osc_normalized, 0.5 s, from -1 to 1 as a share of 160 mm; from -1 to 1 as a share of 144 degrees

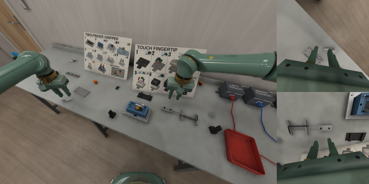R 494 -194 103, 0 0 -100, 17 98 0, 31. L 524 424 90, 0 0 -100, -16 99 0, 32. Base. Head 0 48. Camera 173 0 503, 67 0 -75, 0 -100 0

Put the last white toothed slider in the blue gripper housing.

[0.000, 0.002, 0.000, 0.000, 0.000, 0.000, 0.43, 0.041, 0.348, -0.115, -0.001, 0.000, 0.074, 0.41, 0.000, 0.000, 0.000, 0.000, 0.000]
